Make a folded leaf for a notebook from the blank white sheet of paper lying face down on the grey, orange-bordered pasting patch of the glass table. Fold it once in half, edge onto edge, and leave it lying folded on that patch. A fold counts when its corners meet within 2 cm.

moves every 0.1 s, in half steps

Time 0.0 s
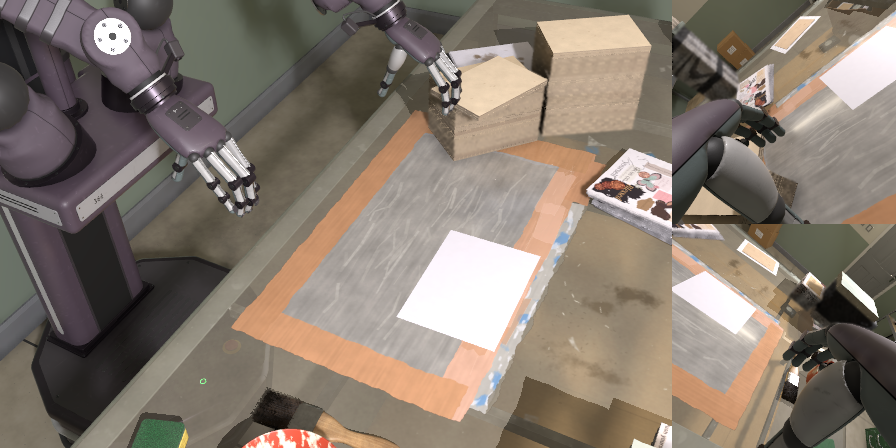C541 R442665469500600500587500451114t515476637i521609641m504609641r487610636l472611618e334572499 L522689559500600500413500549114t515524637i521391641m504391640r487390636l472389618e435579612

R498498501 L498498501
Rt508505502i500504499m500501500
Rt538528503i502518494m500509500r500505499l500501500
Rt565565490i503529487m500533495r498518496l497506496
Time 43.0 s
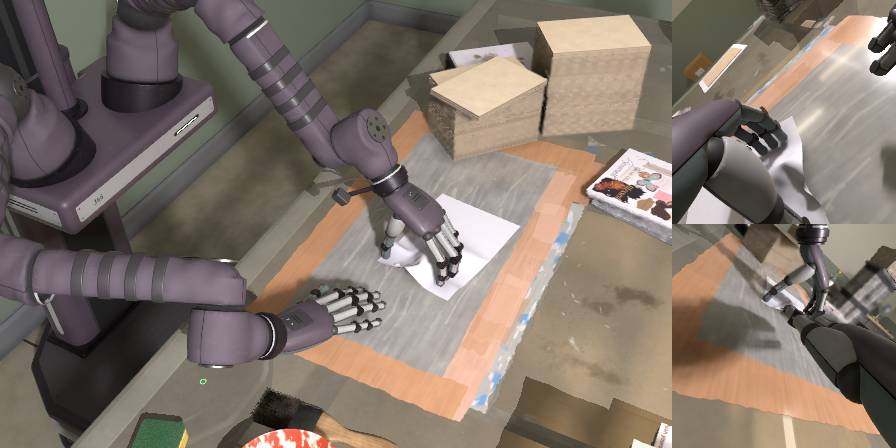C541 R476729442520597517572474564031t561618583i527659610m505670616r481661611l459633600e362663440 L517728488500600500420501560098t515515640i521401641m504402640r488404636l473403621e433616545

Lt500498500i500499500m500501500r500502500l500501500
R504498507
R521506532503500496500 L499504503l500501500
R539514561503500492500 L499506503m500502500r500501500
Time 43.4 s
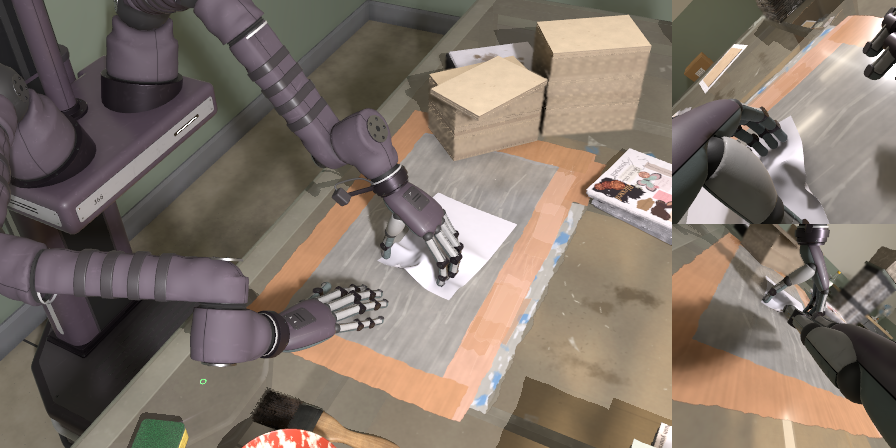C541 R478730445521596518572473564031t561618583i527659610m505670616r481661611l459633600e362663440 L517728488501600499420501560098t515515640i521401641m504402640r488406636l473404621e433616544

R556522586503500487500 Ll500501500
R565526595502500486500e533534512 Li500501500
R571530601501498484500 Lr500501500
R572532598501498484500
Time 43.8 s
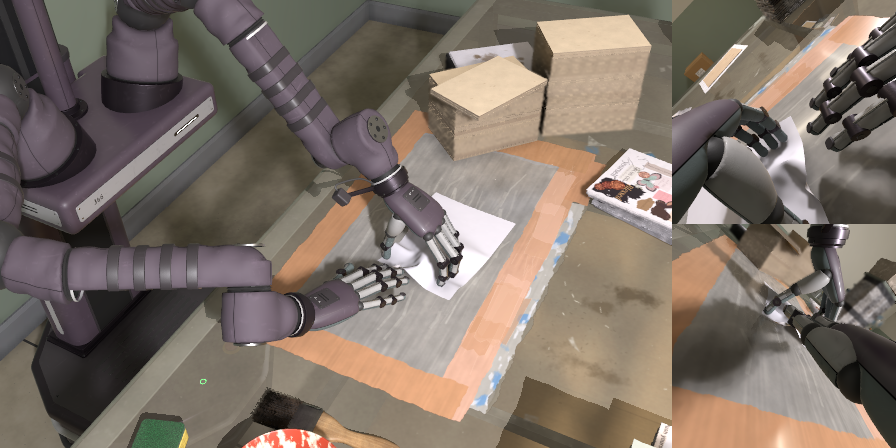C541 R489734460528594519569466564031t561618583i527659610m505670616r481661611l459633600e368668442 L517728488501600499420501560098t515516639i521402641m504403640r488407636l473405621e433616544

R567532589500500487500
R556534575499500489500
R541536555
R524538535
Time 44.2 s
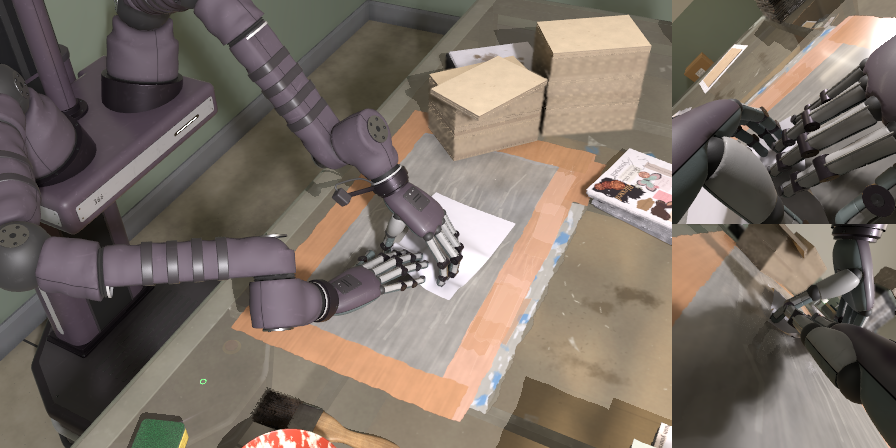C541 R498740472533592519567463564031t561618583i527659610m505670616r481661611l459633600e375672446 L517728488501600499420501560098t515516639i521402641m504403640r488407636l473405621e433616544

R511536517
R502530504
R493522495m499500501
R487512487
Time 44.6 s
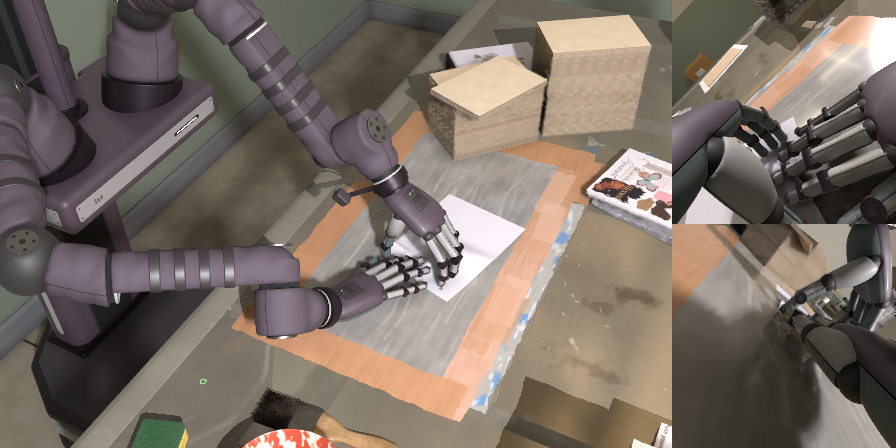C541 R499745473534592519567462564032t561618583i527659610m505673613r481661610l459633600e376676447 L517728488501600499420501560098t515516639i521401641m504403640r488407636l473405621e433616544

R483504479m499498503
R481502476m499497504
R481500476m499497504r502500501
R479498475m499496505
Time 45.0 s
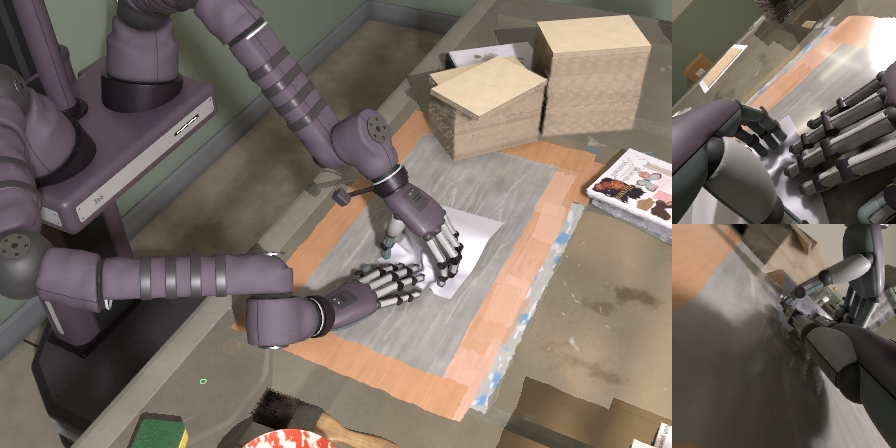C541 R496746469534592519567462564032t561618583i527659609m505672615r482662610l459633600e374677446 L517728488501600499420501560098t515516639i521400640m504404640r488408636l473405621e433616544

R479498475e482508496 Ll500501500
R478498473m498496504r500499501e480508496
R478500473e485508496
R477498471e482504496
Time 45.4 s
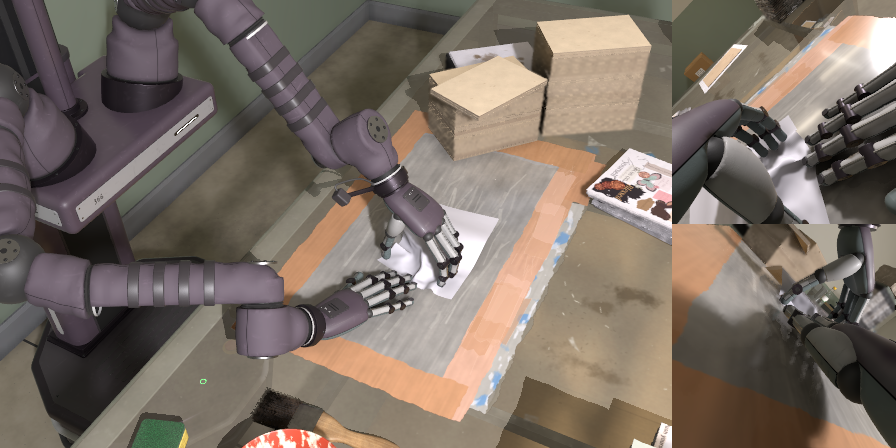C541 R492746464534592519567462564031t561618583i527659609m504670617r482661611l459633600e370678445 L517728488501600499420501560098t515515639i521400640m504404640r488408636l473406621e433616544

R476496470e482502496
R475492468499500503500e482498496
R471480465500500504500m500499501
R466468459500500509500m501500500
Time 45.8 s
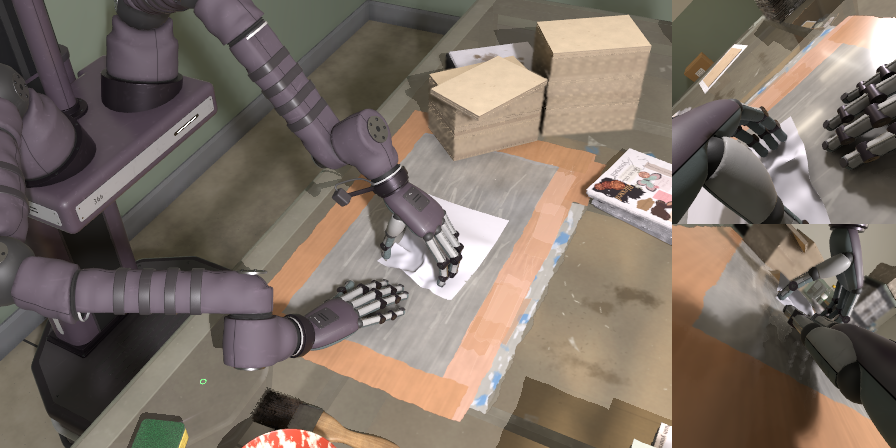C541 R488744458532593519568463564030t561618583i527659609m503669618r482661611l459633600e367678444 L517728488501600499420501560098t515516639i521401641m504404640r488408636l473406621e433616544

R462452452499500512500m501501499
R460442446499502516500m501502498
R456434444498502519500
R457432445496500520500
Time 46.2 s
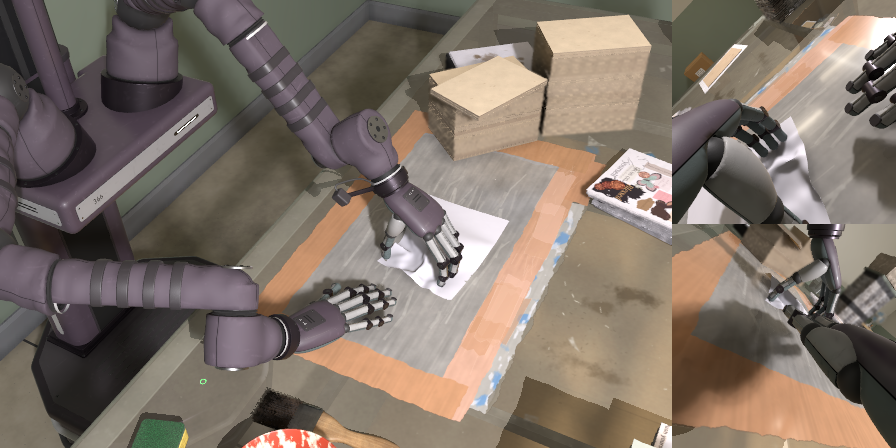C541 R480735448524595518571470564031t561618583i527659609m504670617r482661611l459633600e364670442 L517728488501600499420501560098t515516639i521401641m504404640r488408636l473406621e433616544

R470448462496500515500
hold
R496488496
hold
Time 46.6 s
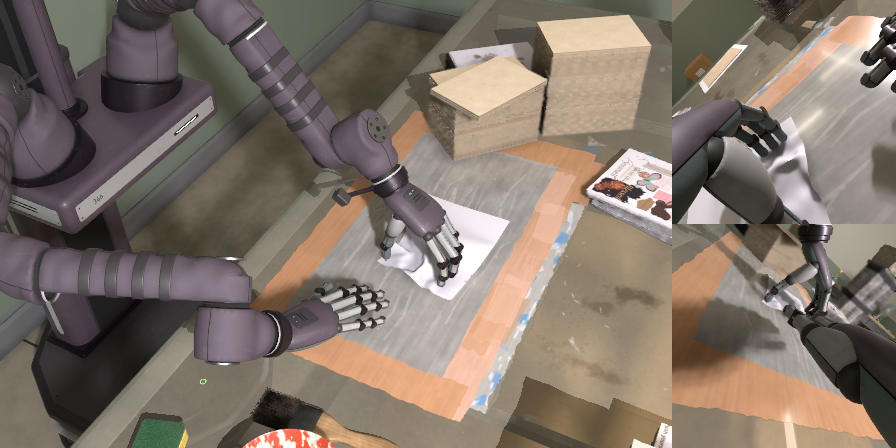C541 R478730444519597517572474564031t561618583i527659609m504670617r482661611l459633600e363663441 L517728488501600499420501560098t515516639i521401641m504404640r488408636l473406621e433616544

hold
hold
L495506507500504500500
R499498503 L490504512500512500500
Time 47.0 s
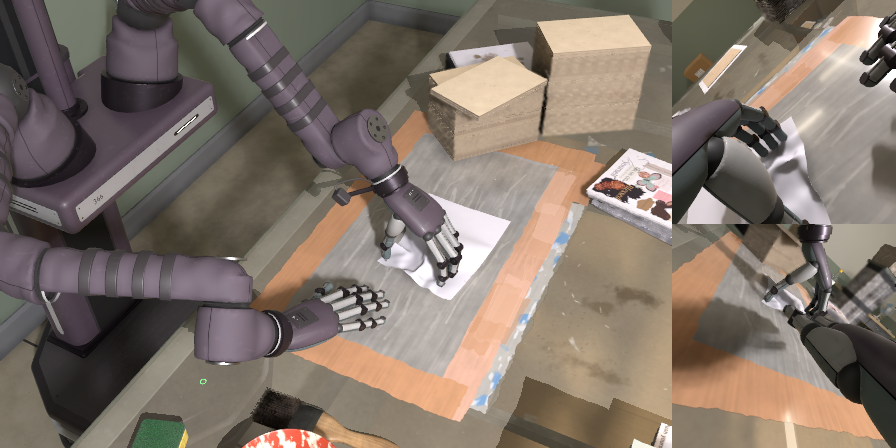C541 R478730444519597517572474564031t561618583i527659609m504670617r482661611l459633600e363663441 L517728488501600499420501560098t515515640i521401641m504404640r488408636l473406621e433616544

L486504516500518500500
L483504520500522500500m500501501
L481504521500524500500
L482506522500526500500
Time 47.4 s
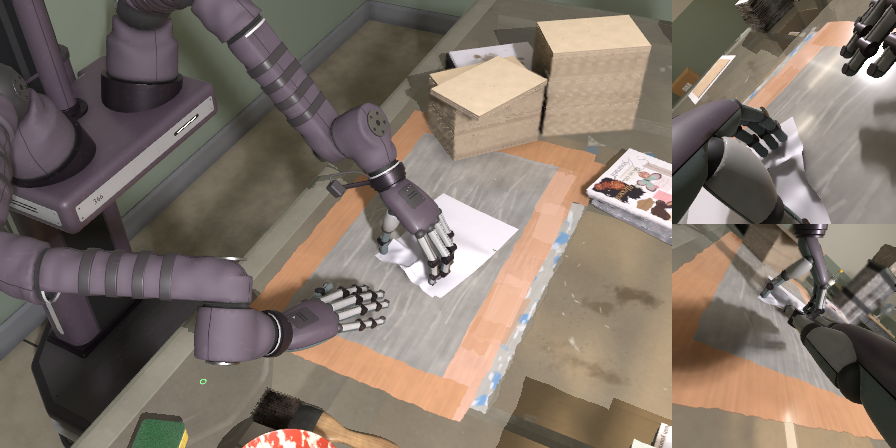C541 R478730444519597517572474564031t561618583i527659609m504670617r482661611l459633600e363663441 L514728491501600499428501570096t515514640i521402641m504403640r488408636l473406621e432615544

L480506523500528500500
L481506525500530500500
L480504528500532500500
L481506530500532500500
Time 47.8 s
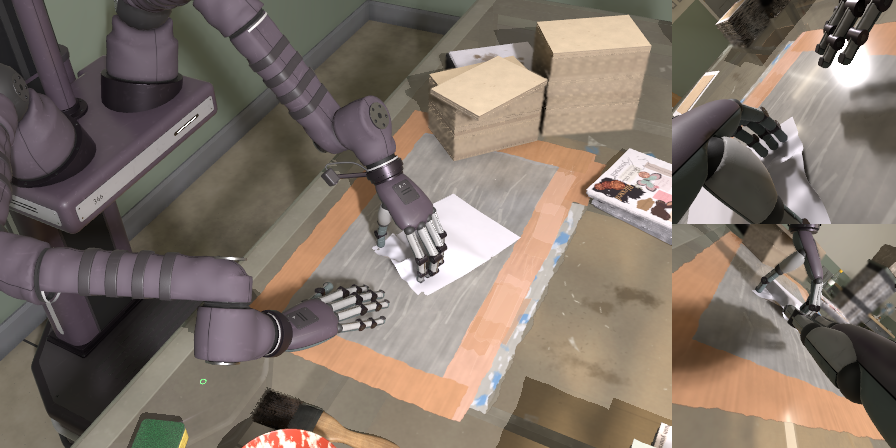C541 R478730444519597517572474564031t561618583i527659609m504670617r482661611l459633600e363663441 L512727494501600499441501581096t515514640i521402641m504404641r488408636l473406621e432613545

L482506531500534500500
L480506532500536500500
L481506534501538502500
L482506536501542502500
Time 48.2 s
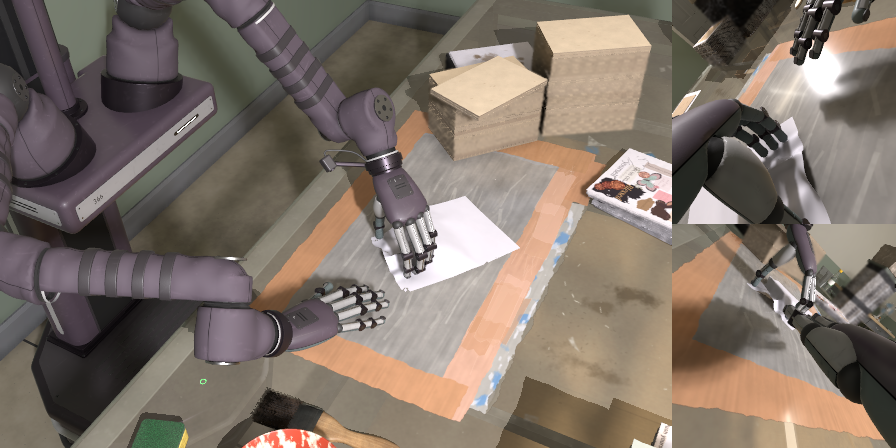C541 R478730444519597517572474564031t561618583i527659609m504670617r482661611l459633600e363663441 L509727498501600499459501591096t515514640i521402641m504404641r488408636l473406621e435611549

L484504539501542502500
L485504541500544500500
L486506543500546500500
L488506544501548502500
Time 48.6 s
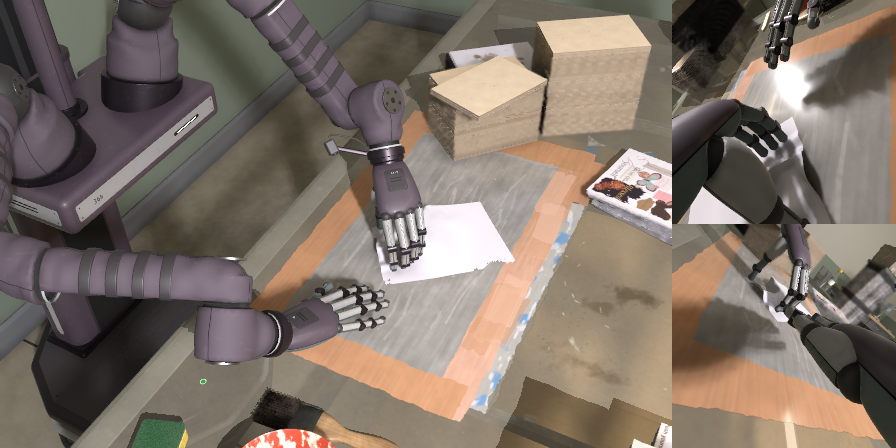C541 R478730444519597517572474564031t561618583i527659609m504670617r482661611l459633600e363663441 L507727504501600499483501599096t515514640i521402641m504404640r488408636l473406621e439610553

L491504545501548502500
L494504546501548502500
L496506545501548502500
L497504544501550502500
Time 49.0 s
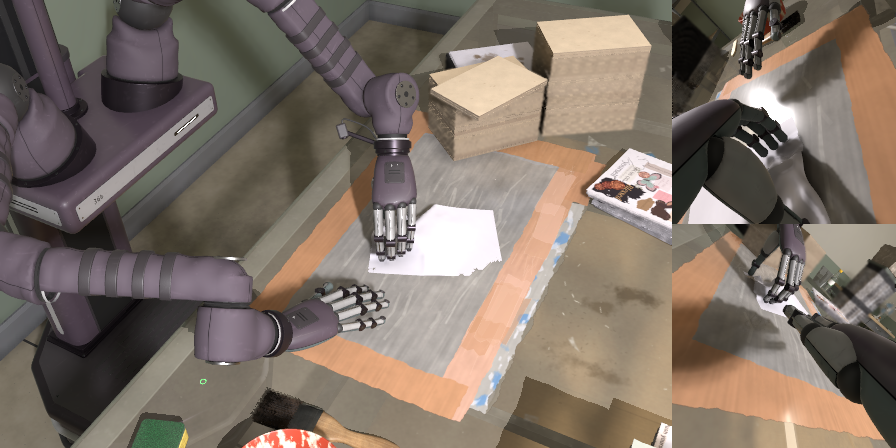C541 R478730444519597517572474564031t561618583i527659609m504670617r482661611l459633600e363663441 L506727510501600499510501599096t515514640i521402641m504404640r488408636l473406621e445611557

L500506545501550502500
L502506544501550502500
L505504542501548502500
L506504539501548502500
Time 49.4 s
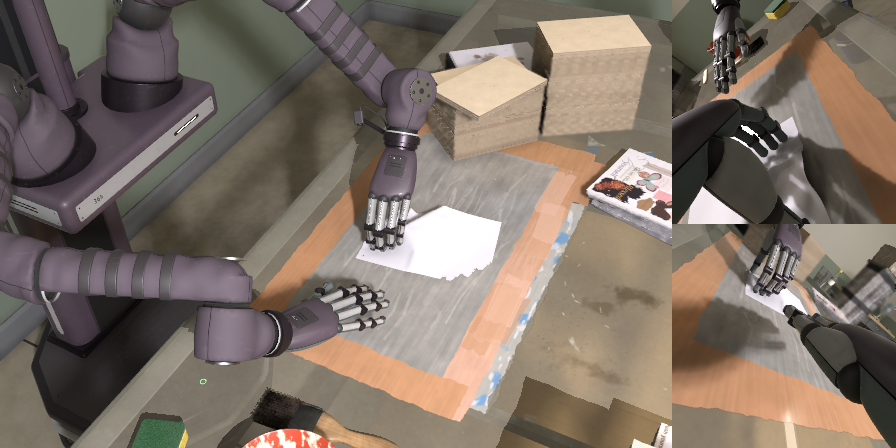C541 R478730444519597517572474564031t561618583i527659609m504670617r482661611l459633600e363663441 L506727516500600499537501593096t515514640i521402641m504404640r488408636l473406621e450614560

L510506538501546502500
L511506535501544502500
L512504532502542499500
L513504530502542499500
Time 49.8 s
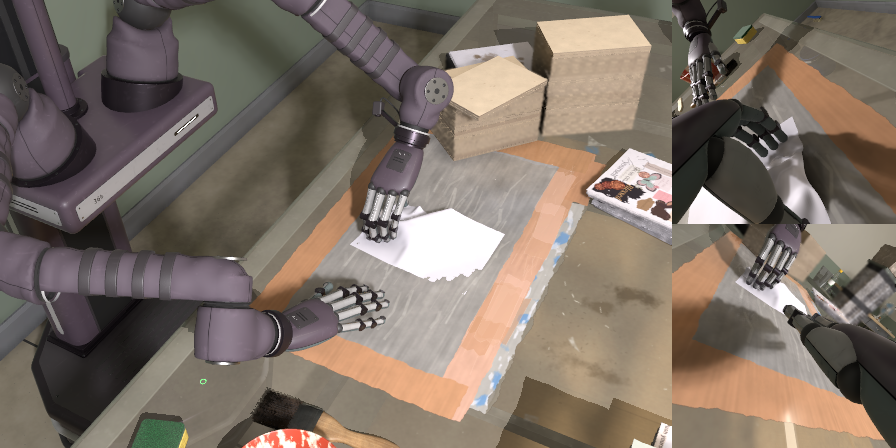C541 R478730444519597517572474564031t561618583i527659609m504670617r482661611l459633600e363663441 L508727521500600499559501581096t515514640i521402641m504404640r488408636l473406621e454618562

L513504527500540500500
L513504525501538502500
L514504524503534501500
L513506521502534499500
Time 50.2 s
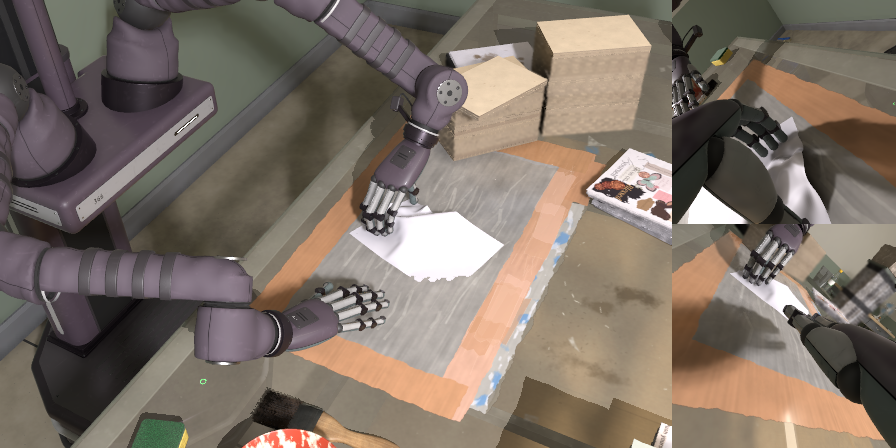C541 R478730444519597517572474564031t561618583i527659609m504670617r482661611l459633600e363663441 L510727524500600499575501566096t515514640i521402641m504404640r488408636l473406621e457623563

L513504518502532499500
L513504518500530500500
L513504516501528502500
L513504516502526499500
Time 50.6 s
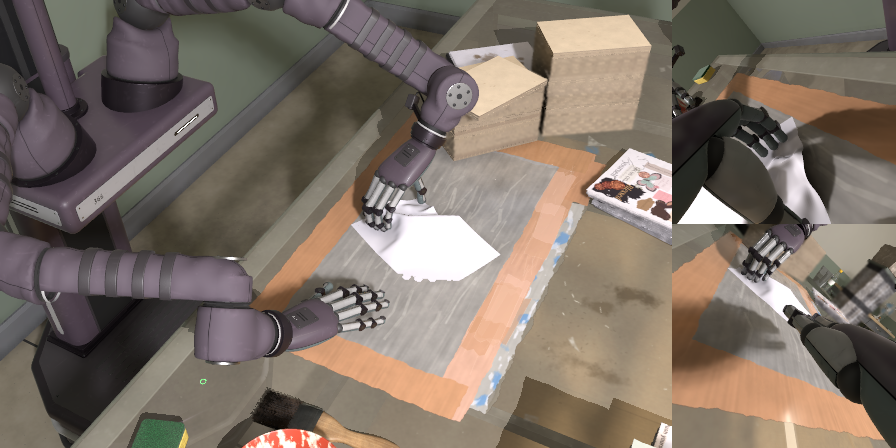C541 R478730444519597517572474564031t561618583i527659609m504670617r482661611l459633600e363663441 L513727526499600499585501553096t515514640i521402641m504404641r488408636l473406621e460628564

L513504513502526499500
L513504512502526499500
L510506511500520500500
L506506508500512500500
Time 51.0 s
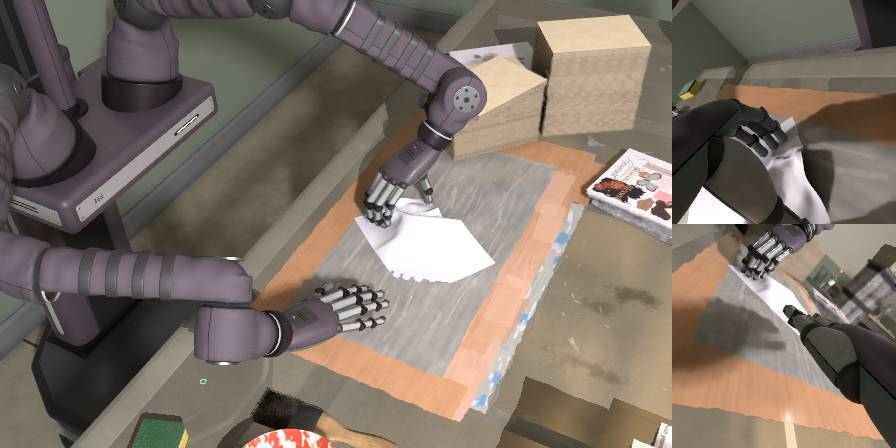C541 R478730444519597517572474564031t561618583i527659609m504670617r482661611l459633600e363663441 L515727527499600499591501542096t515514640i521402641m504404640r488408636l473406621e462633564

hold
hold
L500504504502502499500
hold
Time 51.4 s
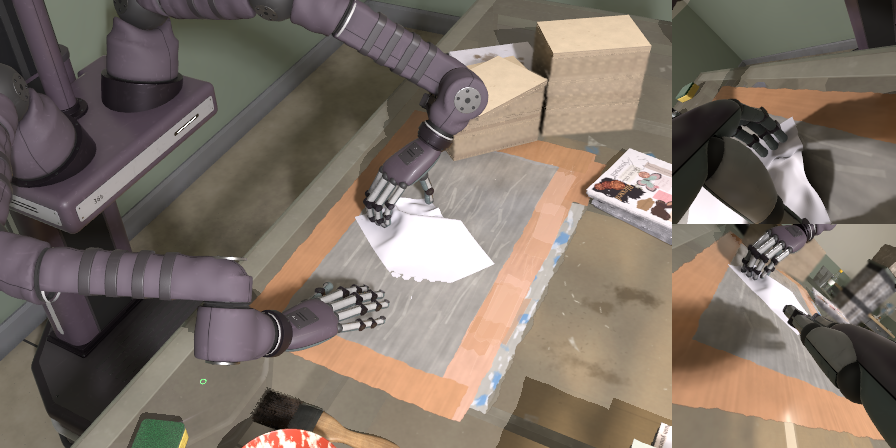C541 R478730444519597517572474564031t561618583i527659609m504670617r482661611l459633600e363663441 L515727527499600499592501540096t515514640i521402641m504404640r488408636l473406621e463634564

hold
L499482503
L500466504500498500500t500501500i500498500m500498500r500497501l500497501
L501458497500484500500t500505499i500495500m500494500r500491501l500492501
